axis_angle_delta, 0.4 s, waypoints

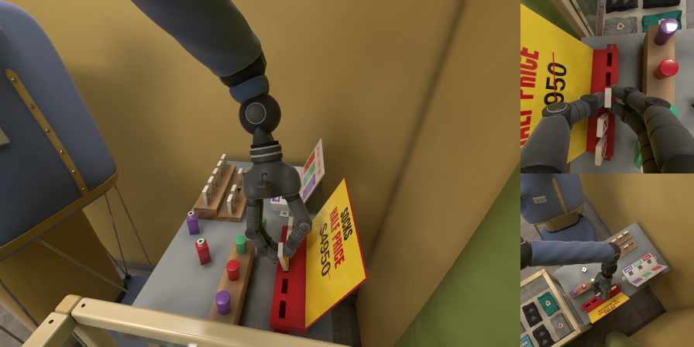R 716 57 926, 28 -33 -90, -96 -17 -23, 4, tips 0 -13 175, 15 13 178, -15 14 178. Camera 792 -250 1308, -30 78 -54, 94 35 -2

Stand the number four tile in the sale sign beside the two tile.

position: 0.2 0.0 -0.7; rotation: -0.73 0.64 -0.25 2.6; gripper: 0.0; thumb: 0.0 2.0 -0.9; index: 0.0 -2.1 -1.0; middle: 0.0 -2.1 -1.0
